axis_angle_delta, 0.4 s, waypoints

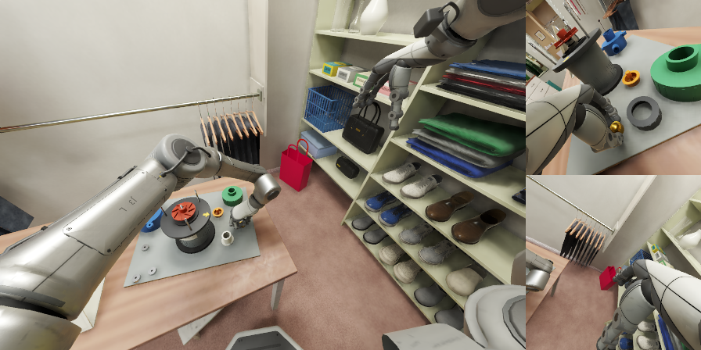R 499 -324 527, 0 0 -100, 100 0 0, 104, tips 9 -10 133, 25 112 135, 7 113 135, -11 113 131. L 563 19 28, 0 0 -100, 17 -99 0, 19, tips 16 -33 134, 26 -67 136, 7 -68 136, -11 -43 72. Base. Camera 138 -14 698, 73 -10 -68, -13 -99 0

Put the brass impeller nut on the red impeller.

right position: 0.0 0.0 0.0; rotation: -0.74 -0.67 0.01 0.1
left position: 0.0 0.0 0.0; gripper: 0.2; thumb: 0.1 -1.6 -0.5; index: -0.2 0.7 -0.3; middle: 0.0 0.9 -0.4; ring: 0.0 0.0 -0.5
base: 0.0 0.0 0.0
